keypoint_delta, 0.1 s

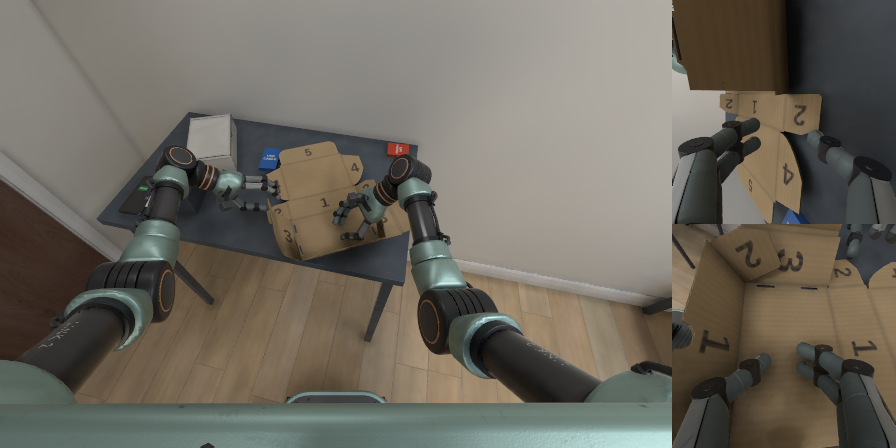R 18 641 436, -61 79 -7, -29 -14 95, 27, tips 0 -23 146, 12 22 147, -12 21 147. L -184 612 507, 75 65 12, -65 76 -9, 51, tips 0 35 145, 12 -34 146, -12 -33 147. Base. Head 0 55. Camera 1445, 0 82 57, 100 0 0

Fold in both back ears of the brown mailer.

R499494511497500502500498512t500499500i500500499m500504502 L500501502506494500495506498t500494499i500505499m500505499 B500500500 E500500
